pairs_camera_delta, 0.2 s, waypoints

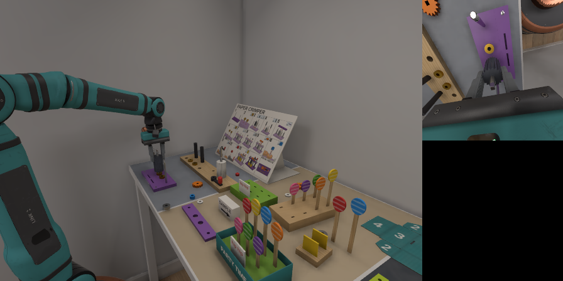R -234 75 1050, 3 95 31, -87 18 -45, 37. Base. Camera 1281, -4 -95 -31

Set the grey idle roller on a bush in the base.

position x=+0 y=+11 z=+4 rotation rx=+0.3 ry=+0.3 rz=-0.1 grip=-7
